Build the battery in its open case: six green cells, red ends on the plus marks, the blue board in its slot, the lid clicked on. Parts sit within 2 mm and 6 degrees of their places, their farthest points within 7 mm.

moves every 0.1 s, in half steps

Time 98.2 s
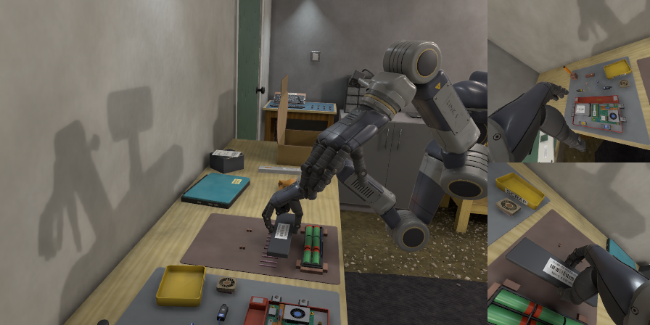C519 R531629492501600500402501522049t515515624i524579625m507579625r490543556l478542551e615627487 L539562407500600500594500535096t515512623i521394624m504394625r487393622l472396602e615565435

R601506493
R591514494500498498500
R561522496
R530524497
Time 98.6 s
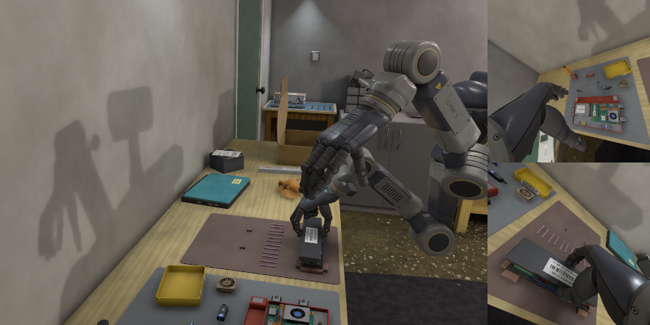C519 R549632491502600499402502521049t515515624i524579625m507579625r490543556l478542551e633631489 L540562407500600500594500535096t515512623i521394624m504394625r487393622l472396602e615565435

R510516498
R503506497
hold
hold
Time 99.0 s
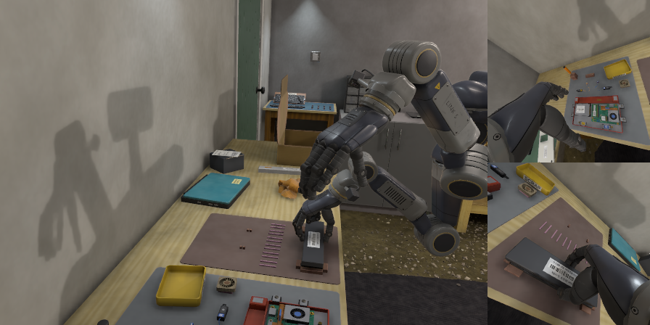C519 R550634490502600499402503521049t515515624i524579625m507579625r490543556l478542551e635631489 L539562407500600500594500535096t515512623i521394624m504394625r487393622l472396602e614565435

hold
hold
R503498505
R505500511498500500500
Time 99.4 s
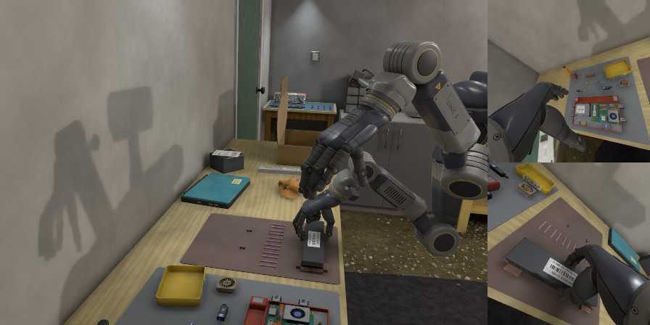C519 R551634491502600499402503521049t515515624i524579625m507579625r490543556l478542551e635631489 L539562407500600500594500535096t515512623i521394624m504394625r487393622l472396602e615565435

R505498513
R505498511498500500500
hold
R502498502
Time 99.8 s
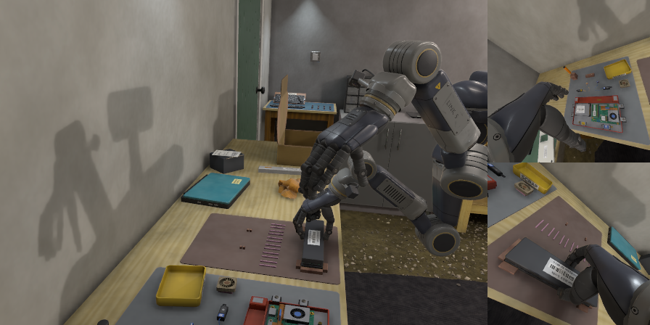C519 R551634493502600498402503521049t515515624i524579625m507579625r490543556l478542551e636631489 L539562407500600500594500535096t515512623i521394624m504394625r487393622l472396602e615565435

hold
R502498500
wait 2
R502500500498500500500
R502504500496500501500
R502508500
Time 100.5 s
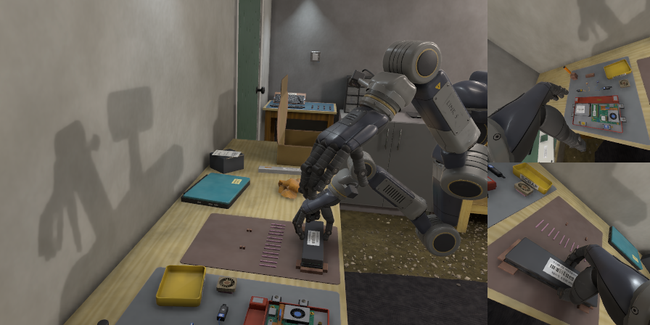C519 R551635493502600496402503521049t515515624i524579625m507579625r490543556l478542551e636631489 L539562407500600500594500535096t515512623i521394624m504394625r487393622l472396602e615565435

R502510500
R503510497
R503506497
R502502500
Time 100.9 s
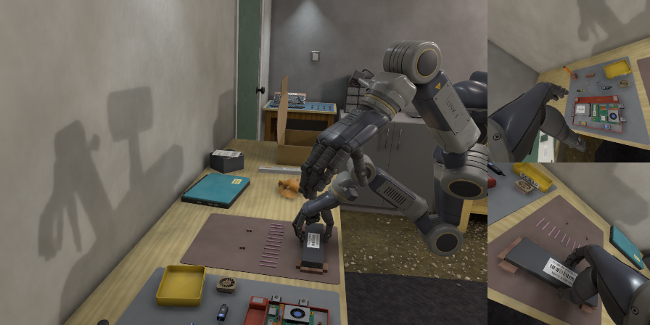C519 R551637493502600496402503521049t515515624i524578625m507579625r490543556l478542551e638631490 L539562407500600500594500535096t515512623i521394624m504394625r487393622l472396602e614565435

R502502500
Rt501524495m500490498
hold
Rt502528494i499486498m499488498
R504508499t503535490i498482496m499484496
R504516499t503536490
R506522499t503537489i498480496m500483496
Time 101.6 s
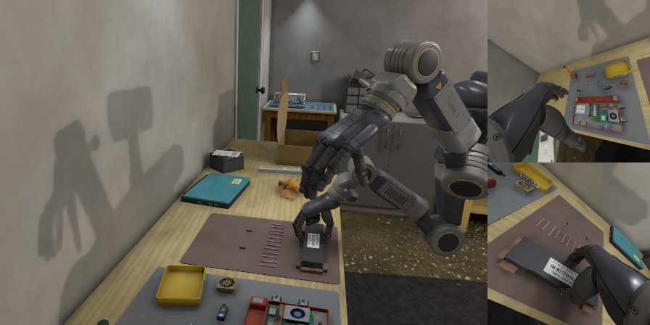C519 R551637493501600496402502521048t515515624i523578625m506579625r490543556l478542551e639631490 L540562406500600500594500535096t515512623i521394624m504394625r487393622l472396602e614565435

R506526499
R506528499m499482495
R506530499
hold
hold
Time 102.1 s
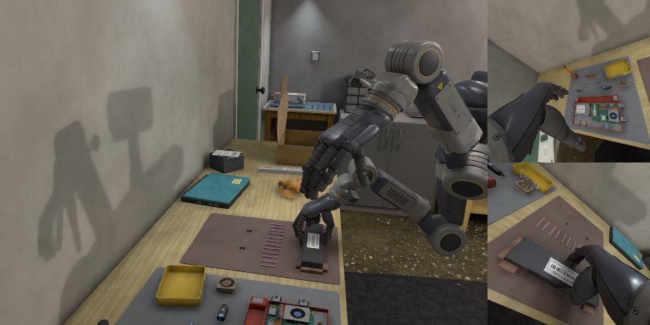C519 R551638493500600496402501521048t514516624i523578625m506579624r490543556l478542551e640631490 L540562406500600500594500535096t515512623i521394624m504394625r487393622l472396602e614565435

R504510499
R502494500
R502492500
R504490499
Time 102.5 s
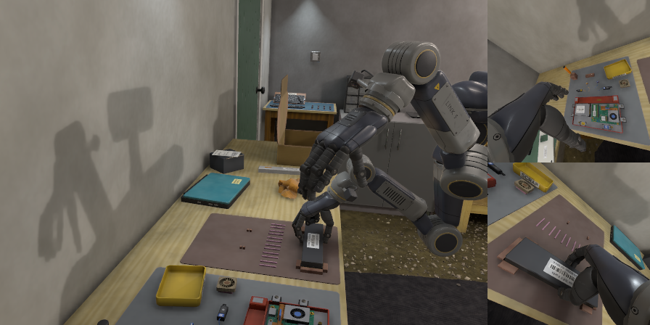C519 R550637493502600496402503521048t514515624i523578625m506578625r490543556l478542551e638631490 L539563407500600500594500535096t515512623i521394624m504394625r487393622l472396602e614565435

R504490499500500500500
R504492499
hold
hold
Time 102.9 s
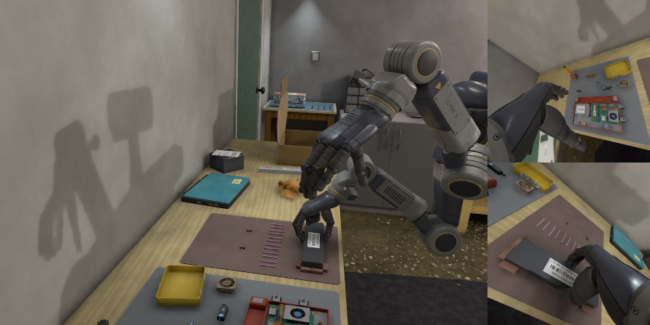C519 R551637493503600496402503521048t514515624i523578625m506578625r490543556l478542551e637631490 L539562407500600500594500535096t515512623i521394624m504394625r487393622l472396602e615565435

R502500500
R502504500
hold
hold
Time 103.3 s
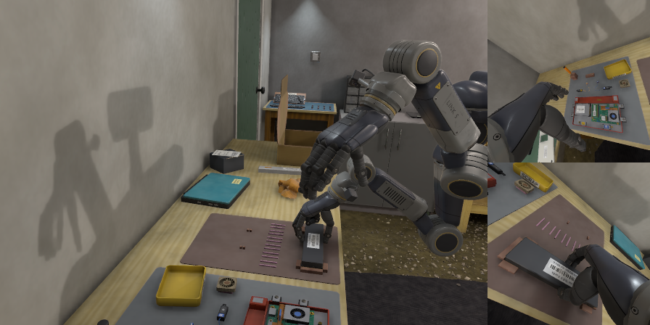C519 R551637493502600496402503521048t514515624i523578625m506578625r490543556l478542551e638631490 L539562407500600500594500535096t515512623i521394624m504394625r487393622l472396602e615565435

hold
Rt502529494i499486498m500487497
R502494500t501510499i500495499m500495499
R502482500t500499500i500501500m500501500
R502468498t500498500i500502500m500502500
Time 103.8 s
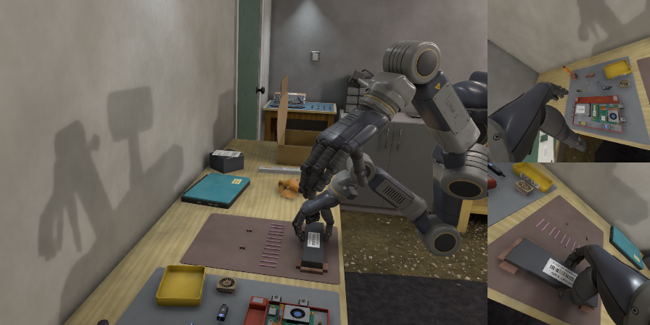C519 R551635493503600496402503521052t515513624i523579625m506580625r490543556l478542551e637631490 L539562407500600500594500535096t515512623i521394624m504394625r487393622l472396602e614565435

R504444499t500497500i500503500m500503500
R504424499t500497500i500504500m500504500
R502416500t500489500i500512500m500512500r500498504l500499504
R502420498t500487500i500514500m500514500r500499504l500499503
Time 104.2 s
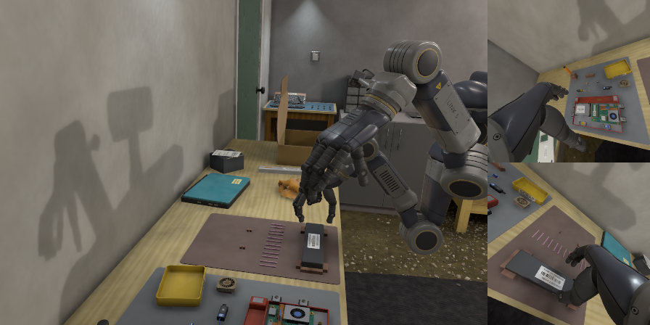C519 R551619493502600496402503521066t514507624i523587625m506588625r490542558l478541552e623629488 L539562407500600500594500535096t515512623i521394624m504394625r487393622l472396602e615565435

R502440498i500510500m500510500r500498507l501498506
R504462499t501495500l500500503
R504480499r500500504l500500503
Rr500500502l500500502
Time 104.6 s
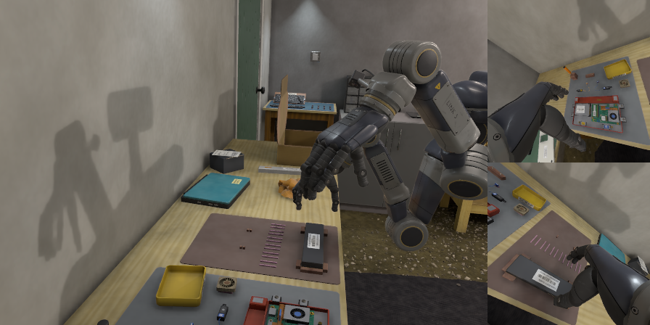C519 R551612493502600496402503521081t515499624i523594625m506594625r490541563l478540557e613626488 L539562407500600500594500535096t515512623i521394624m504394625r487393622l472396602e615565435

Rr500500502
hold
Rr500500502l500500501
hold
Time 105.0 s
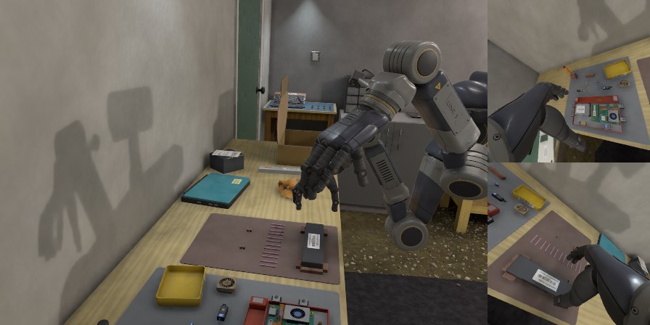C519 R551612493502600496402503521081t515499624i523594625m506594625r490541565l478540558e613626488 L539562407500600500594500535096t515512623i521394624m504394625r487393622l472396602e615565435

hold
hold
Rl501499501
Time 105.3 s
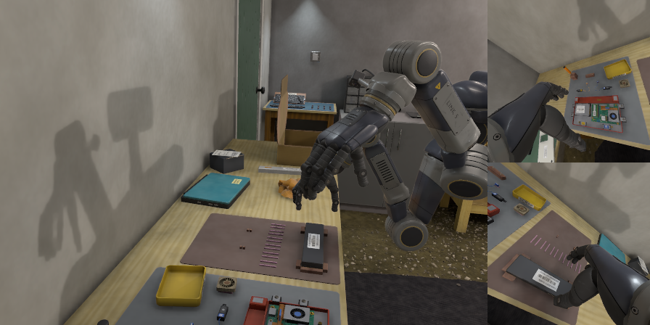C519 R551612493502600496402503521081t515499624i523594625m506594625r490541566l478540559e613626488 L539562407500600500594500535096t515512623i521394624m504394625r487393622l472396602e615565435

done
